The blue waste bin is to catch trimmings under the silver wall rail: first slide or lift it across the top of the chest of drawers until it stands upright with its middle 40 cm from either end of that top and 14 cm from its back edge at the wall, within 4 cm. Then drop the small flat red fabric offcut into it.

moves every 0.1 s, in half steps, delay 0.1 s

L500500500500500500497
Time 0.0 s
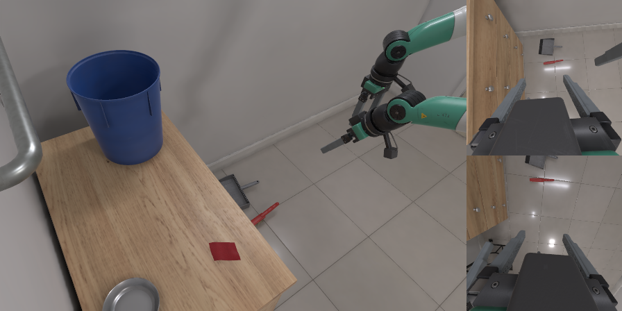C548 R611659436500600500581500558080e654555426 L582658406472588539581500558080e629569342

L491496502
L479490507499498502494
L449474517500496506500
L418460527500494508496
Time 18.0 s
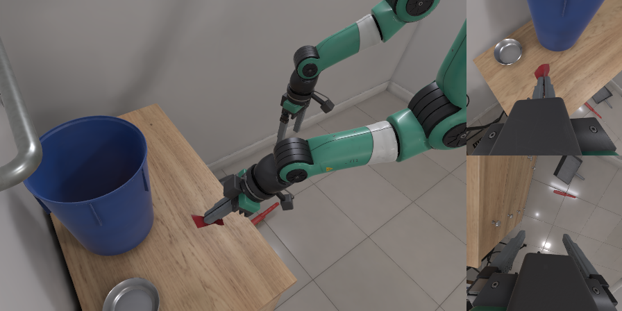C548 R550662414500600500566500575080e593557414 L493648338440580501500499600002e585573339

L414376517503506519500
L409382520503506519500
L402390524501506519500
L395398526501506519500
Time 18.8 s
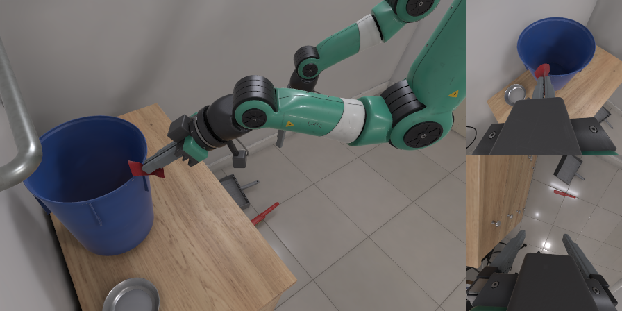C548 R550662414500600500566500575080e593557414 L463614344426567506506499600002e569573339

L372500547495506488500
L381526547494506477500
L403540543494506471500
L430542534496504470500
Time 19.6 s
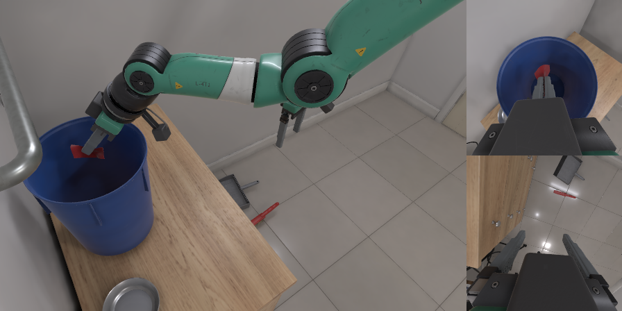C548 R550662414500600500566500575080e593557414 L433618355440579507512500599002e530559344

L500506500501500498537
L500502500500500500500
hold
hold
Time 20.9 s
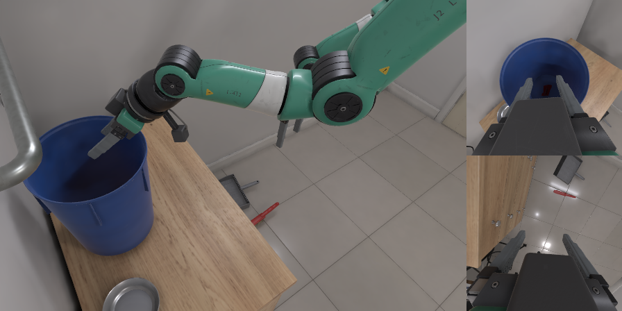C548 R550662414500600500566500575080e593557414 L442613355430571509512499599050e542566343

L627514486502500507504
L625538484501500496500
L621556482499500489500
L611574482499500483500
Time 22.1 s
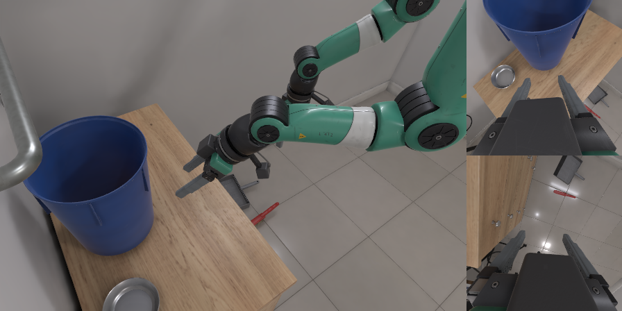C548 R550662414500600500566500575080e593557414 L481635350439579507512500599058e577573338

hold
hold
hold
hold
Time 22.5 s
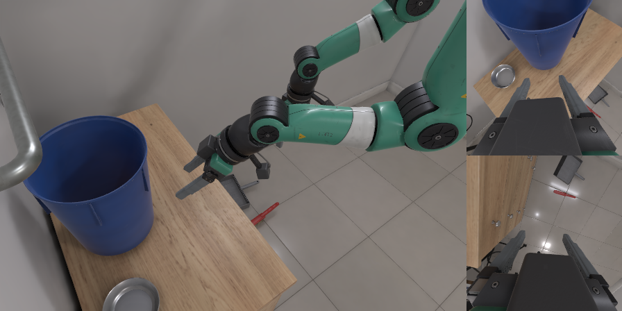C548 R550662414500600500566500575080e593557414 L481635350439579507512500599061e577573338

hold
hold
hold
hold
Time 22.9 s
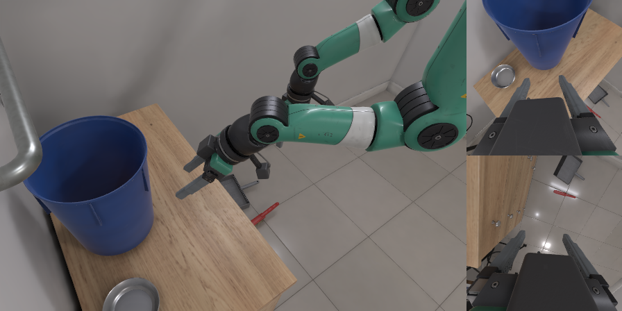C548 R550662414500600500566500575080e593557414 L481635350439579507512500599061e577573338

hold
hold
hold
hold
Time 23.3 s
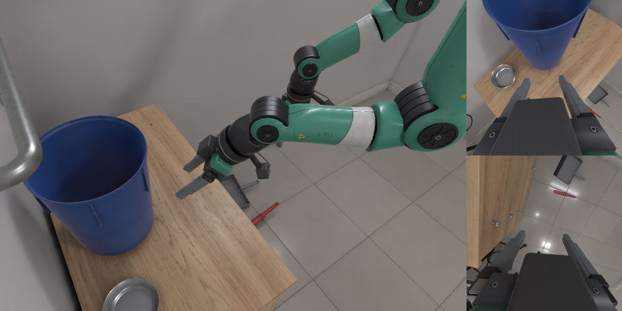C548 R550662414500600500566500575080e593557414 L481635350439579507512500599061e577573338

done
